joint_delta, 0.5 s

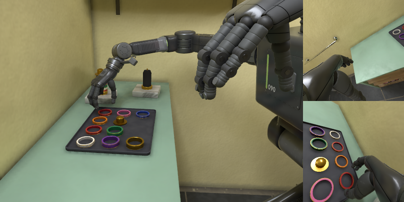R joints 99 55 -96 76 105 -49 -19, 624 -315 832, -1 3 -100, 82 57 1, 65, tips 15 7 125, 24 86 125, 7 86 125, -10 40 66, -22 39 60. L joints 9 116 34 122 106 -75 45, 396 302 1092, 0 0 -100, -100 0 0, 96, tips 15 12 123, 21 -106 124, 4 -106 125, -13 -107 122, -28 -104 102. Torso joints 186. Base. Camera 562 578 1179, -13 -92 -36, -99 13 2

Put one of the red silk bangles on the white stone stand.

R472494503487500521486499t500500500i500499500m500500500r500500499l500500500
